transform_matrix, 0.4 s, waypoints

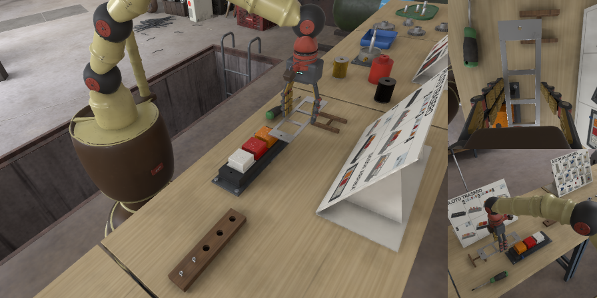R 686 261 101, 1 1 -100, 100 -1 1, 75. Base. Camera 1005 -461 628, -51 56 -65, 78 62 -8
matrix: 0.013 1.000 0.008 0.686 1.000 -0.013 0.007 0.261 0.007 0.008 -1.000 0.101; gripper: 0.075
base: 0.000 0.000 0.000

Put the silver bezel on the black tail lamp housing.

matrix: 0.017 1.000 0.001 0.634 1.000 -0.017 -0.001 0.124 -0.001 0.001 -1.000 0.100; gripper: 0.066
